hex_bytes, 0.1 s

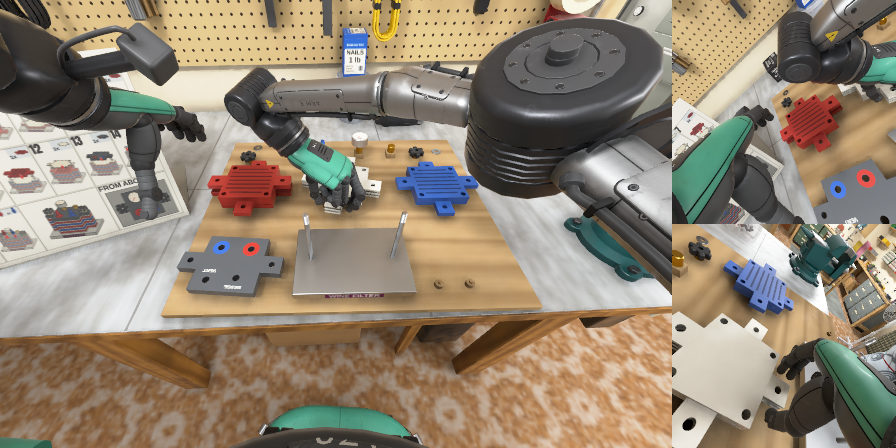R -5 342 361, 3 100 -1, 98 -3 -22, 46, tips 15 16 125, 24 77 125, 6 77 125, -10 40 67, -21 39 60. L -216 222 286, -1 100 0, 2 0 -100, 96, tips 15 36 106, 21 -129 107, 4 -130 108, -13 -131 104, -30 -123 86. Base. Head 3 44. Camera 389, 0 75 66, 100 0 0

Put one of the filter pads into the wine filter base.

800800800800800800A91800800800800800800800800800800800800800800800800800800800800800000800800800800800800800800800800800800800800800800800800800800
